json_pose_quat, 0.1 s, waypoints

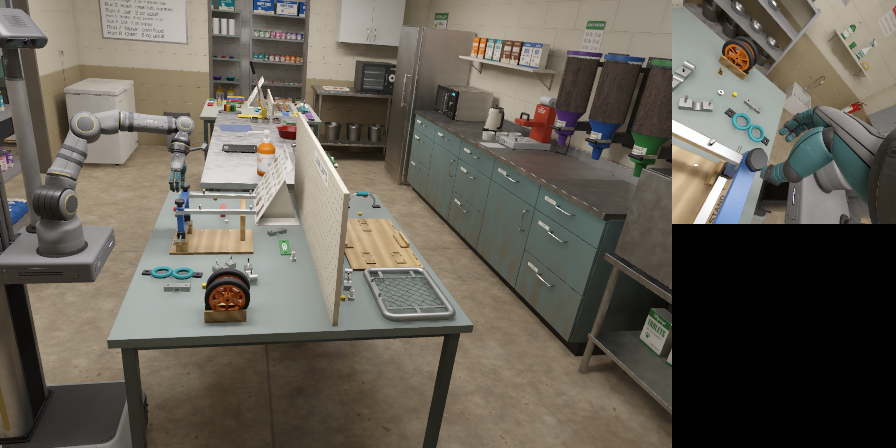R 420 124 260, 0 -1 -100, -24 -97 1, 49, tips 12 8 105, 18 70 106, 3 70 105. Base. Camera 634 -1554 831, 19 90 -38, 98 -18 8
{"arm": {"position": [0.420, 0.124, 0.260], "rotation": [0.003, 0.993, -0.119, 0.001], "gripper": 0.049, "thumb": [0.012, 0.008, 0.105], "index": [0.018, 0.070, 0.106], "middle": [0.003, 0.070, 0.105]}, "base": [0.000, 0.000, 0.000]}

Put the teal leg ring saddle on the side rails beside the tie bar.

{"arm": {"position": [0.418, 0.107, 0.259], "rotation": [0.004, 0.999, 0.050, 0.001], "gripper": 0.042, "thumb": [0.013, 0.012, 0.105], "index": [0.018, 0.069, 0.106], "middle": [0.003, 0.068, 0.105]}, "base": [0.000, 0.001, -0.001]}
